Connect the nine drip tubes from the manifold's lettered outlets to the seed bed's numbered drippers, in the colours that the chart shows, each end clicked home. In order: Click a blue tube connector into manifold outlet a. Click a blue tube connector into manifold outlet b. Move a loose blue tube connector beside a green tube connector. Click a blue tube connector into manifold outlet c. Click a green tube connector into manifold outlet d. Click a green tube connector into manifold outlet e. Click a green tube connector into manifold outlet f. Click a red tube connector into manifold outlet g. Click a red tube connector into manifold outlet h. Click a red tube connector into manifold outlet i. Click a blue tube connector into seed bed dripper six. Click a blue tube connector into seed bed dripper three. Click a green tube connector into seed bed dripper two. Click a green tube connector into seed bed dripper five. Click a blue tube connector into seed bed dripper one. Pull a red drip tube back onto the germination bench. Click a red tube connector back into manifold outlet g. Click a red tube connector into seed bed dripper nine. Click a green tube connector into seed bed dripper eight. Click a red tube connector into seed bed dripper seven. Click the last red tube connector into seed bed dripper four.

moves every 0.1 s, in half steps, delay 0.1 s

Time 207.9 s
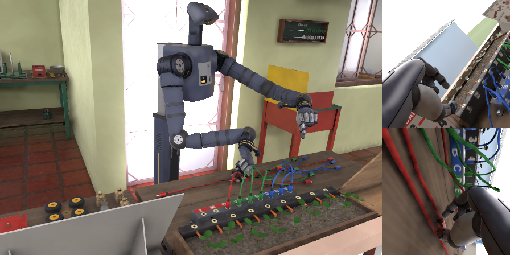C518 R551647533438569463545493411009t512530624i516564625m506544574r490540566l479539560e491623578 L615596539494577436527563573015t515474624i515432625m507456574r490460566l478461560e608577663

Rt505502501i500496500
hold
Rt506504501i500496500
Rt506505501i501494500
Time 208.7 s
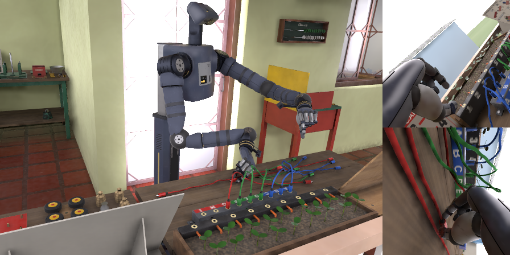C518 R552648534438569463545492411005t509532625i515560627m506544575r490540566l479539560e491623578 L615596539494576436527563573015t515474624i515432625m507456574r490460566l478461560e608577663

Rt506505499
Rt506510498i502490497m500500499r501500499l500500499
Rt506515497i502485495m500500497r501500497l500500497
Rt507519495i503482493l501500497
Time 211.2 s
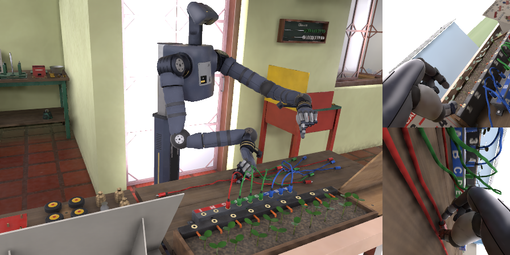C518 R553648532438569463545492411007t509529625i516559626m506543574r490541566l478540559e492623578 L615596539494576436527563573015t515474624i515432625m507456574r490460566l478461560e608577663

Ri501492499
Ri501491498
Rt506504500
Rt506509498i501491497m500500499
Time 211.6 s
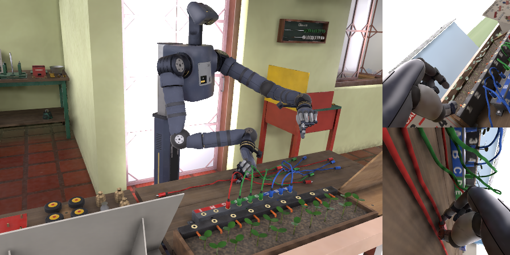C518 R553648532438568462545492411006t509529625i516555627m506543574r490541566l478540559e492623578 L615596539494576436527563573015t515474624i515432625m507456574r490460566l478461560e608577662

Rt506514497i502487496m500500497r500500497l501500498
Rt507518496i503483494
Rm500500497r500500497l501501497
Rm500500497r500500497
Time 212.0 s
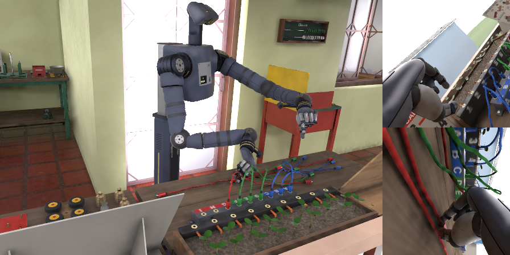C518 R552648532438568462545492411003t509531624i516553626m506544572r490541564l479540558e492623578 L615596539494576436527563573015t515474624i515432625m507456574r490460566l478461560e608577662

R491510498t507517496i503483494m500500497l500500498
R481502492t507518495i503483493m500500497r500500497l500500498
R467492484m500500497l500500498e471506499
R443484472i503483493m500500497r500501497l500501498e453512519
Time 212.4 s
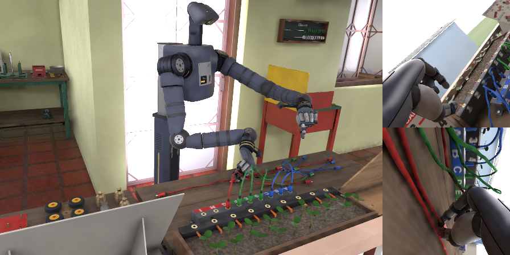C518 R551647531438569463545493411002t510531625i517552626m506544568r490541561l479540555e491623577 L615596539494576436527563573015t515474624i515432625m507456574r490460566l478461560e608577662

R422480463t506514497i502487496m500500497l500501498e437512521
R413484461t505512497i502489496m500500497r500501498l500501498e424504503
R415488458t505514496i502487495m500501498r500501498l500501498
R414492457t505513497i502488496m500501498
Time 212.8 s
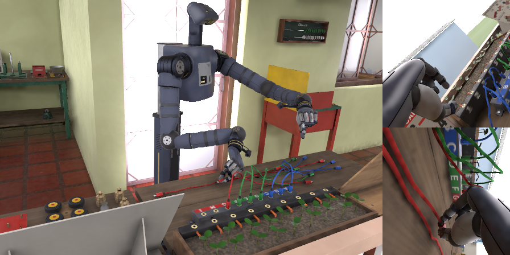C518 R536644524438569463545493411003t511530625i517553626m506544564r490541558l478541552e477625580 L615596539494577436527563573015t515474624i515432625m507456574r490460566l478461560e608577662

R414494457t504511498i502490497m500501500r499501499
R414494457r499501500l501499501
R414494457m500500501r500500501
R414496457i501491497m500500501 L496504499
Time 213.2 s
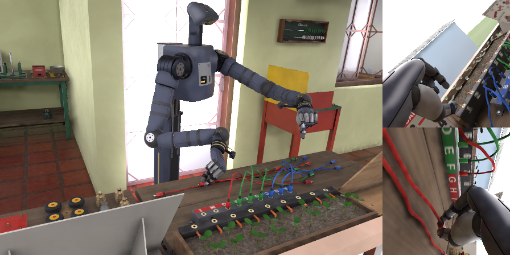C518 R517642514438569463545493411004t512530625i517553626m506545563r490542556l478542551e460622577 L615596538494577436527563573015t515474624i515432625m507456574r490460566l478461560e608577662

R415498458e421466490 L488508495502500501500e501494496
R415498458 L479512491503502503500e498496492
R415498458t503512497m500500501 L474514488501502504500
R426500464 L470518487
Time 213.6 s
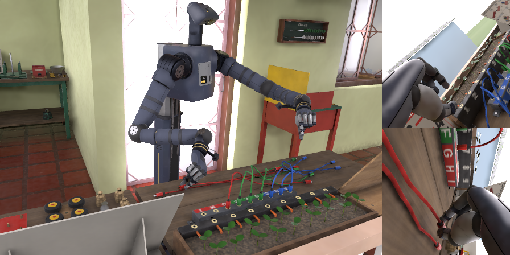C518 R498642505438569463545493411004t512529625i517552626m506545564r490542557l479541552e442615575 L613598537493577437527563573015t515474624i515432625m507456574r490460566l478461560e607577662

R445496473 L467518486501502502500
R471476485502500493500 L465520484501502504500
R493454496508500483500 L465522484501502504500
R507446496512502474500 L465520484503502503500
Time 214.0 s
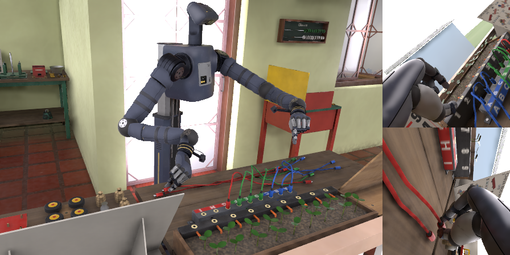C518 R485640499439571463545492411004t512529625i517552626m506545565r490542557l479541552e433609576 L605602534490577437526563573015t515474624i515432625m507456574r490460566l478461560e605579659

R515450494515504469500 L465518484
R525460485516502467500e514502484 L467520484501500504500
R533472477516502465500e521504478 L464522483501502504500
R535480470514502465500 L464522483501502504500
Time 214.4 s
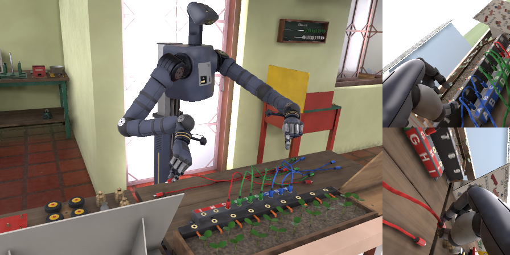C518 R489630497457586472542492410004t512529625i517552626m506545565r490542557l479541552e434609573 L597606531487578439525562574015t515474624i515432625m507456574r490460566l478461560e601581655

R537486467514502467500r500500501 L465520484
R537490467514502467500 L465518484501502502500
R536492466514502465500 L465518484501502504500e487498481
R536494464516502465500 L472518487501502504500e492492484
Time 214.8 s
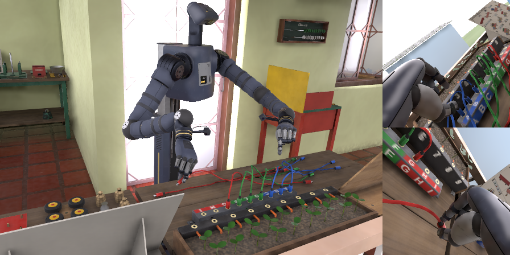C518 R498627491480596483538492408004t511529625i517552626m506545565r490542558l479541552e440610568 L589611527485578439525562574015t515474624i515432625m507456574r490460566l478461560e597584652

R534496464516502465500t503513497 L479514489501502504500e493492487
R534498464514502465500e519496476 L484510494
R534498464514502465500t503514496i501491497r500500499 L488504495501500502500
R531498463514502467500t504513497 L493502498
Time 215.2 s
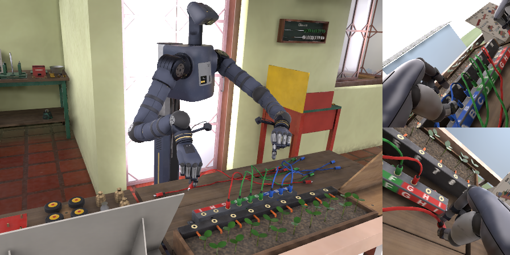C518 R507626483506600495535493406004t511529625i517552626m506545565r490542558l479541552e447611563 L584614524482578440524562574015t515474624i515432625m507456574r490460566l478461560e595583649

R533500462514502467500t504514496i502490496m500500499
R533504462514502465500t504513497i502491497
R533506462514502465500t504514496i502490496r499501499
R531512463514502465500t504514496i501487495m500500499l500501499
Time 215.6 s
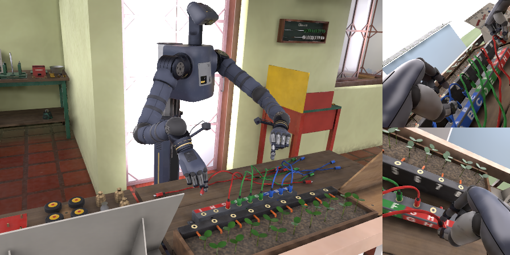C518 R516626475531595506532495405004t511530625i517553626m506545564r490542558l479541552e454611559 L583615524481578440524562574015t515474624i515432625m507456574r490460566l478461560e595583648

R528516464514502465500t504516496i501485495
R521522472514502467500t504517496i502483494m500500499
R513526480514504467500t504518495i503482493r500500499
R506524490513504472500t505516495i503485494
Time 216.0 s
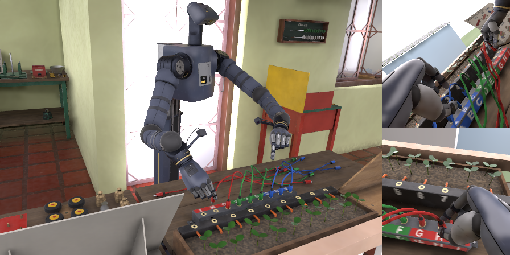C518 R523629468555582516530498405003t511531625i516553626m506545563r490543557l478542551e462611555 L583615524481578440524562574015t515474624i515432625m507456574r490460566l478461560e595583648

R499518496509502479500t505512497i501490497
R498508501503500489500t506510497i499492497
R501502502501500496500t506510498m500500501r500500501
Rl500499501
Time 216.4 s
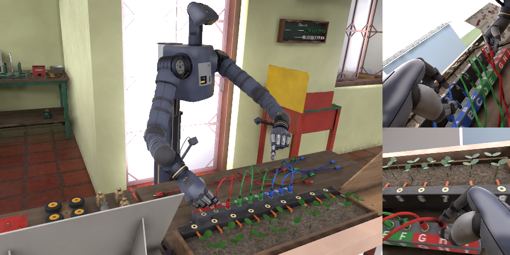C518 R524633466568571520529500404003t511531625i518553626m506545563r490543556l478542551e465612556 L583615524481578440524562574015t515474624i515432625m507456574r490460566l478461560e595583648

hold
hold
hold
hold
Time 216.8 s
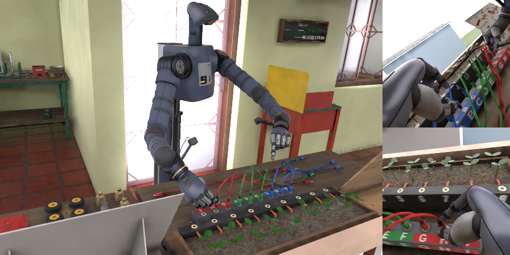C518 R524633466568571520528500404004t512530625i517553626m506545564r490542557l478541552e465612556 L583615524481578440524562574015t515474624i515432625m507456574r490460566l478461560e595583648

hold
hold
R497500497505500495500t503511497m500500501r500500501
R496502493510500491500t503512497i501489496l501500500
R498506494507500494500r500500499
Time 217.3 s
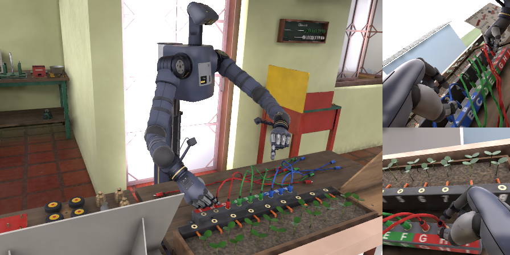C518 R524633466570568522529502404004t512530625i517553626m506545565r490542558l478541552e465612556 L583615524481578440524562574015t515474624i515432625m507456574r490460566l478461560e595583648

R499510498m500500499
R500510500499500498500
R500510500
Rt503513497i502488496
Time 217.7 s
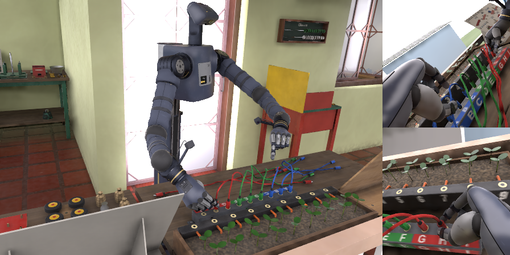C518 R524634465571566523529503404004t512530625i516553626m506545564r490542557l478541552e466611555 L583614524481578440524563574015t515474624i515432625m507456574r490460566l478461560e595583648

Rt503515496i502487495m500500499l500501499
Rt503516495i503485494r500501499
Rt503518495i503483494
Rt504523492i504479491
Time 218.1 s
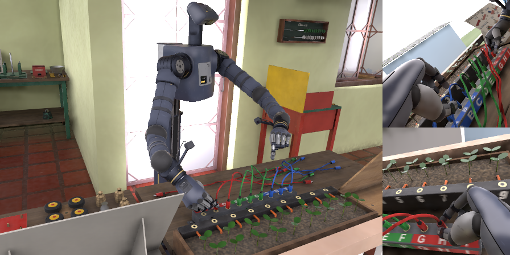C518 R524635465571566523529503404003t512530625i517553626m506545563r490543556l478542551e466611555 L583615524481578440524563574015t515474624i515432625m507456574r490460566l478461560e595583648

R500508500496500501500t505533487i505469484m500500501
R498514501494500502500t506537484i507466481
R499518504494500502500m500501500
R499522504494500502500t506538483i507467481m500500499
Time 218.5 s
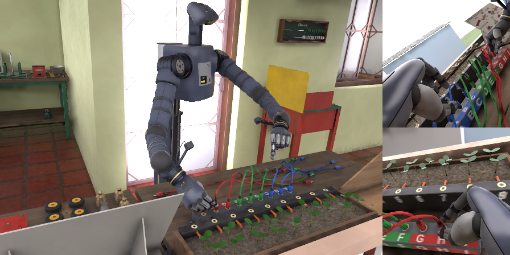C518 R523635465571567521528500404002t512530625i517551625m506545564r490543556l478542551e466612555 L583614524481578440524563574015t515474624i515432625m507456574r490460566l478461560e595583648

hold
hold
hold
R504516499
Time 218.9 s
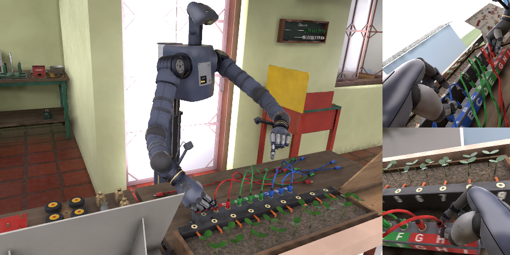C518 R523635465572567519528497404001t511531624i517551625m506545563r490543556l478542551e466612556 L583614525481578440524563574015t515474624i515432625m507456574r490460566l478461560e595583648

R505512497505498503500
R505512497
R506510498504500501500t506528489i505475487
Rt502510498i501491497
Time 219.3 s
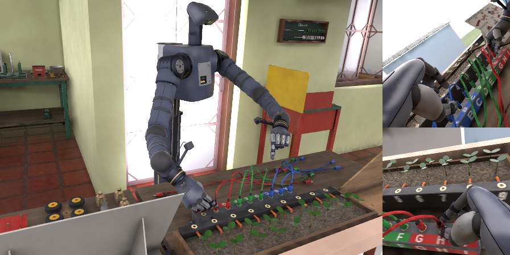C518 R523635465571567521529500404001t510531624i517550625m506545563r490543556l478542551e466612555 L583614525481578440524563574015t515474624i515432625m507456574r490460566l478461560e595583648

R504510499t501499500i500501500
Rt501498500i500502500
Rt500497499i500504500
Rt500496499i499506500
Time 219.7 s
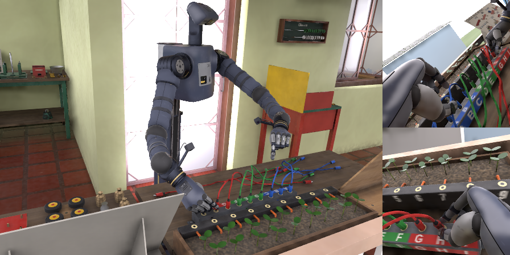C518 R524636465571567522529501404004t510529624i517550625m506545563r490543556l478542551e466612555 L583615524481578440524562574015t515474624i515432625m507456574r490460566l478461560e595583648

Rt502494500i498517500m500499505r500498503l501498502
Rt504497501i498518498m500499506r500499503l500499503
Rt504502500i499511499m500499504r500498507l501498506
Rt503505500i500501500m500498504r500500504l500500504
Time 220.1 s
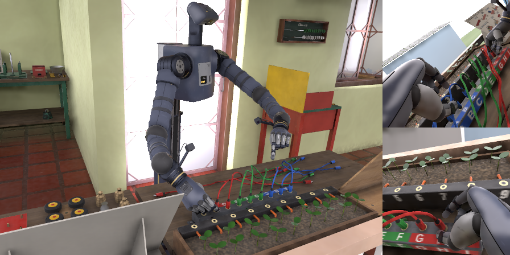C518 R524636465571567522529501404016t513524624i515566624m506544568r490542559l478541553e467612555 L583614524481578440524562574015t515474624i515432625m507456574r490460566l478461560e595583648

Ri500497501m500498504r500500504l500500502
Rr500500502l500500502
Rt501502500m500500502r500500502
hold
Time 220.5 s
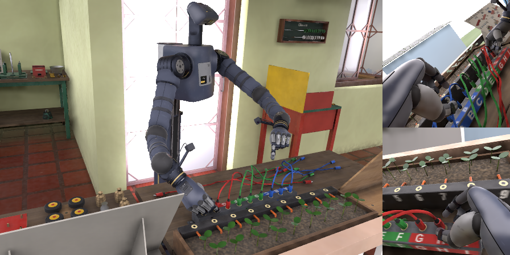C518 R524636465571567522529501404011t515528624i515565625m506542572r490541564l478540557e467612555 L583615524481578440524562574015t515474624i515432625m507456574r490460566l478461560e595583648

Rt501498500i500503500m500501501r500499501l500500501
Rt500498500m500501501r500499501
Rt500498500m500501501
Rm500501501
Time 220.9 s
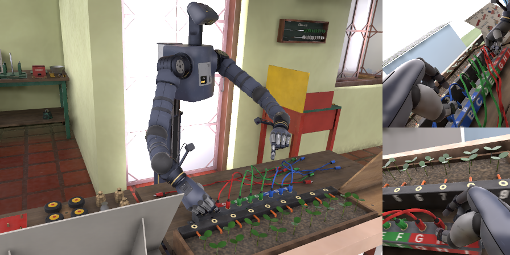C518 R524636465571567522529500404014t515526624i515568625m506543573r490540565l478540559e467612555 L583615524481578440524562574015t515474624i515432625m507456574r490460566l478461560e595583648

Rm500501501l501499501
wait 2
R502496508499500504500
R504494514496500509500t500504500i500496500
R503496510t500505500i500495500
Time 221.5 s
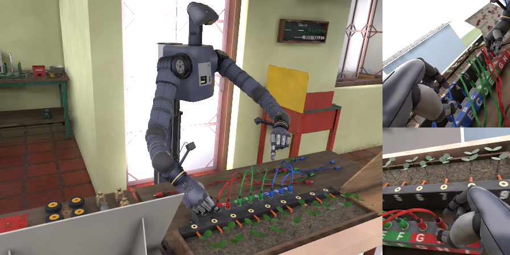C518 R524636466569569521529500404015t515526624i515568625m507543574r490540566l479539560e466612555 L583615524481578440524562574015t515474624i515432625m507456574r490460566l478461560e595583648

R501498504499500502500t500505500i500495500
Rt500504500i500495500
Rt500504500i500495500
Rt500504500i501495500
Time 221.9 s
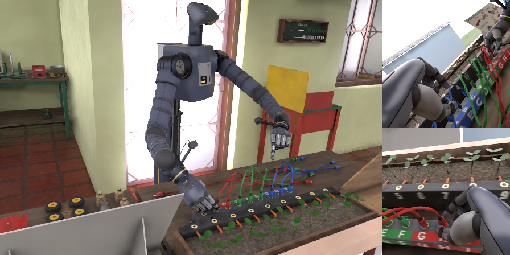C518 R524636467568571520529500404006t515532624i515562626m507543574r490540566l479539560e465613557 L583615524481578440524562574015t515474624i515432625m507456574r490460566l478461560e595583648

Rt500504500i501494500
Rt500502499i500497499
Rt501507497i501493497m500500499r500500499l500500499
Rt501512496i502489496m500500497r500500497l500500497
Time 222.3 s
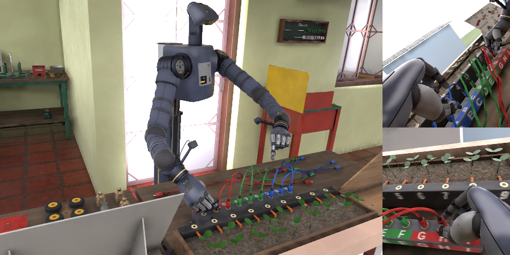C518 R524636467568570520529500404003t515533625i516559626m507543574r490540566l479539560e465613557 L583615524481578440524562574015t515474624i515432625m507456574r490460566l478461560e595583648

Rt501513496i502488496l501500497
Rm500500497r500500497
Rm500500497r500500497l501501497
Rm500500497
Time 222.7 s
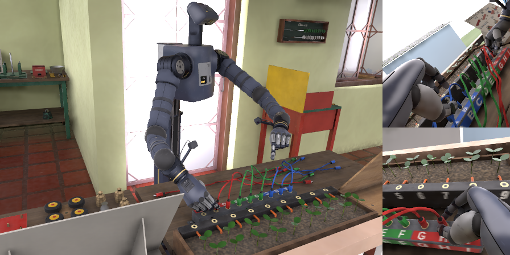C518 R524636467568570520529500404002t515534624i516558625m507544570r490540562l479539556e465613557 L583615524481578440524562574015t515474624i515432625m507456574r490460566l478461560e595583648

Rm500500497r500500497l500500498
R500500500t502516495i503485494m500500497r500501497l500500498
R498506501498500499500t503526489i504475488m500500497
R494512502493500498500t504532485i506470484m500500497l500501498
R494516502491500498500r499501498
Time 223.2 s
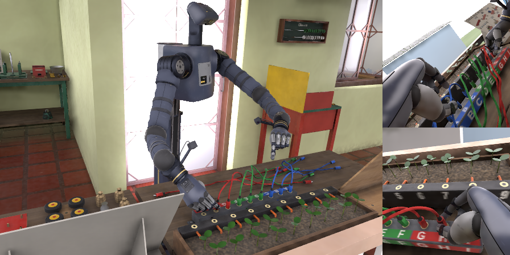C518 R524636467569570519529498404001t516535624i518557625m507544566r490541558l479540553e465613557 L583614524481578440524562574015t515474624i515432625m507456574r490460566l478461560e595583648

R497522503492500500500i504470484m500501498l500501499
R497528505494500500500r500501499l500501499
R495532505494500500500r500501499
R497532505
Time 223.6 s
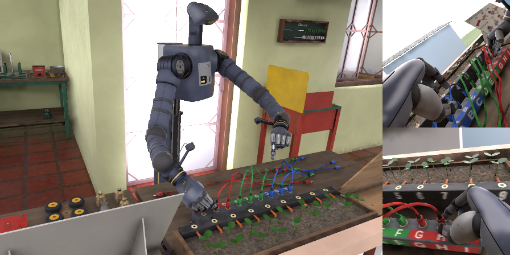C518 R523637467570570514528490405000t519536624i516558625m507545563r490542557l478541551e466614559 L583614525481578440524563574015t515474624i515432625m507456574r490460566l478461560e595583648

hold
hold
Rt498529486i506469484m500500499r500501499
hold
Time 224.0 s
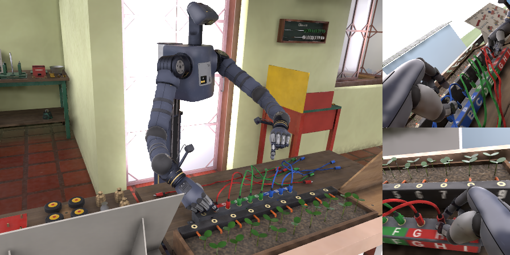C518 R523638466571570513528489405000t520537623i516558625m507545563r490542556l478541551e466615560 L583614525481578440524563574015t515474624i515432625m507456574r490460566l478461560e595583648

hold
R501512504507500504500
R502502501512500505500t498522491i505475489
R502498501512500505500t500508498i502491497
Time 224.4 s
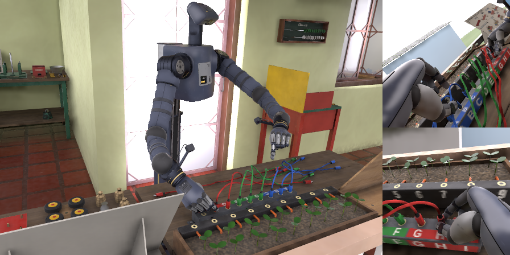C518 R523638466570570514528492404000t519537623i516558625m507545562r490543556l478541551e466615560 L583614524481578440524563574015t515474624i515432625m507456574r490460566l478461560e595583648

R502496501t501500500i500501500
R502496501504498501500t502499500i500502500
Rt501498499i499503499
R501498502500500500500t501497499i500503499
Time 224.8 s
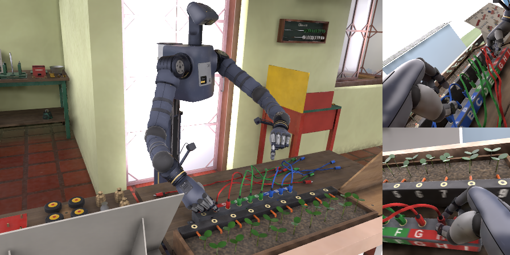C518 R523637466569570518529497404004t519534624i516561626m507545562r490543556l478541551e465614558 L583615524481578440524562574015t515474624i515432625m507456574r490460566l478461560e595583648

R500498500t498492500i499507500m500500502r500499502l501498502
Rt497493501m500499507r500498506l500498505
R500500500t497495501i500504501m500499505r500499505l500498505
Rm500499507r500499503
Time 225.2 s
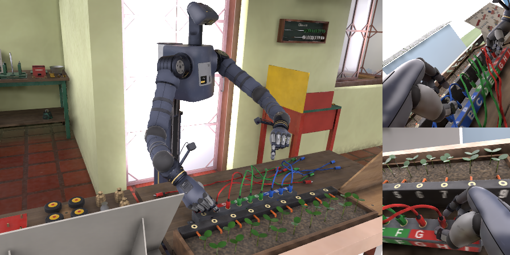C518 R524637466569570518528497404014t517527624i515568625m507544567r490541560l478539554e465613558 L583615524481578440524562574015t515474624i515432625m507456574r490460566l478461560e595583648

Rt498499500m499500505r500498504l501500502
Rm499500505l501500502
Rr500499503
Rm500500502r500500502l500500502
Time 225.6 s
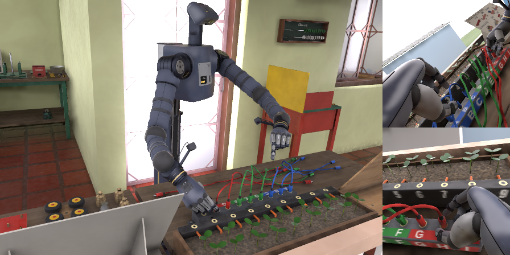C518 R524637466569570518528497404015t515526624i515569626m506543573r490539565l479539558e465613558 L583615524481578440524562574015t515474624i515432625m507456574r490460566l478461560e595583648

hold
R498498501r500501501
R496492499
R489482499499500502500
R481468499496500509500
R475458500492500519500
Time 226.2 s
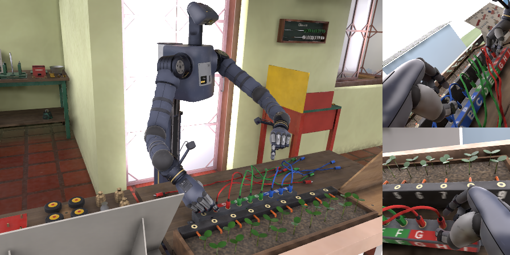C518 R523636466568571518529497404015t515526624i515569626m506543574r490540566l479539559e464613558 L583615524481578440524562574015t515474624i515432625m507456574r490460566l478461560e595583648

R468452504488498526500
R463450510487498530500
R459452517486498535500
R458458521486498535500
